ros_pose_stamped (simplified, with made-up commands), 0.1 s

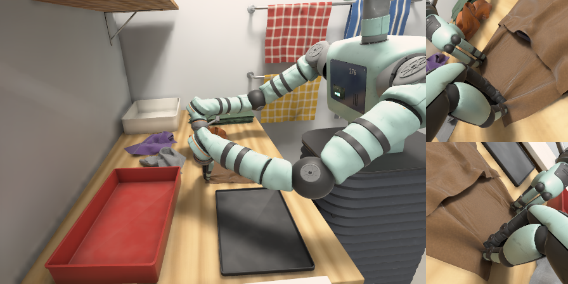R 545 -120 793, 0 0 -100, -6 100 0, 0, tips 12 32 105, 19 39 105, 4 41 106. L 543 4 791, 0 0 -100, -6 100 0, 0, tips 11 -37 102, 15 -46 104, 3 -45 104. Base. Camera 551 714 1258, -4 -90 -43, -100 6 -5
right_pose: {position: {x: 0.5451, y: -0.1198, z: 0.7929}, orientation: {x: -0.030, y: 1.000, z: -0.001, w: 0.001}}
right_gripper: {position: 0.0000}
right_thumb: {thumb_x: 0.0122, thumb_y: 0.0318, thumb_z: 0.1052}
right_index: {index_x: 0.0188, index_y: 0.0395, index_z: 0.1047}
right_middle: {middle_x: 0.0039, middle_y: 0.0408, middle_z: 0.1056}
left_pose: {position: {x: 0.5425, y: 0.0040, z: 0.7910}, orientation: {x: -0.028, y: 1.000, z: -0.001, w: 0.000}}
left_gripper: {position: 0.0000}
left_thumb: {thumb_x: 0.0107, thumb_y: -0.0368, thumb_z: 0.1020}
left_index: {index_x: 0.0148, index_y: -0.0455, index_z: 0.1038}
left_middle: {middle_x: 0.0032, middle_y: -0.0450, middle_z: 0.1037}
base: {forward: 0.0000, left: 0.0000, turn_left: 0.000}

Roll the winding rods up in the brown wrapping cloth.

right_pose: {position: {x: 0.5460, y: -0.1196, z: 0.7905}, orientation: {x: -0.030, y: 1.000, z: 0.000, w: 0.000}}
right_thumb: {thumb_x: 0.0163, thumb_y: 0.0615, thumb_z: 0.0906}
right_index: {index_x: 0.0156, index_y: 0.0221, index_z: 0.0952}
right_middle: {middle_x: 0.0041, middle_y: 0.0303, middle_z: 0.0998}
left_pose: {position: {x: 0.5432, y: 0.0047, z: 0.7883}, orientation: {x: -0.028, y: 1.000, z: 0.000, w: 0.000}}
left_thumb: {thumb_x: 0.0159, thumb_y: -0.0557, thumb_z: 0.0928}
left_index: {index_x: 0.0162, index_y: -0.0315, index_z: 0.0978}
left_middle: {middle_x: 0.0037, middle_y: -0.0398, middle_z: 0.1013}
base: {forward: -0.0001, left: 0.0001, turn_left: 0.000}
